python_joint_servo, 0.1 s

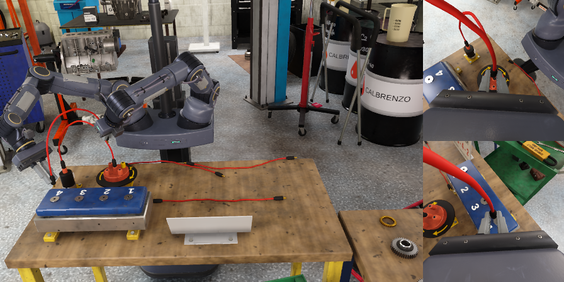R joints 44 51 51 63 -20 62 -70, 636 -300 191, 33 57 -75, 87 -49 2, 13. L joints -21 61 18 48 8 91 -96, 475 -142 259, -48 -46 -75, -72 69 3, 13. Torso joints 534. Base. Camera 1620 276 865, -87 -3 -49, -1 100 -5
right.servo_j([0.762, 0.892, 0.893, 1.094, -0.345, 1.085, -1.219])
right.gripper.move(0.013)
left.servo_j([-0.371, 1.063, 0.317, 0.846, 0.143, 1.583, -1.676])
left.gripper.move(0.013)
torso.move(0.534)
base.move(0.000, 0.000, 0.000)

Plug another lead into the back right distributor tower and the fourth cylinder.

right.servo_j([0.785, 0.920, 0.912, 1.062, -0.319, 1.094, -1.246])
right.gripper.move(0.000)
left.servo_j([-0.350, 1.149, 0.332, 0.853, 0.149, 1.511, -1.739])
left.gripper.move(0.000)
